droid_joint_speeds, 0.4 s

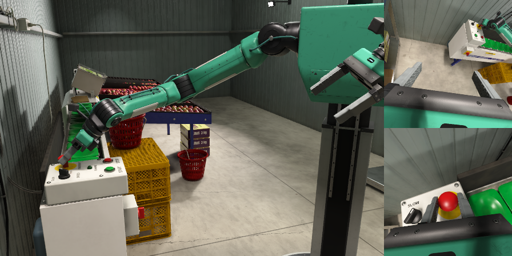R joints 6 62 -4 78 24 -58 -120, 562 -802 938, 41 -60 -69, -83 -56 0, 40. L joints 53 25 -43 118 -111 78 22, 541 -25 1180, 23 -74 -64, -81 -51 30, 110. Torso joints 737. Camera 1273 37 1316, -85 -45 -27, -46 89 -1

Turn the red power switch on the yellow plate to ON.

[-0.01, 0.01, 0.01, 0.02, 0.00, -0.01, 0.01, 0.45, 0.00, 0.00, 0.00, -0.01, 0.00, 0.00, 0.00, 0.00, 0.000]
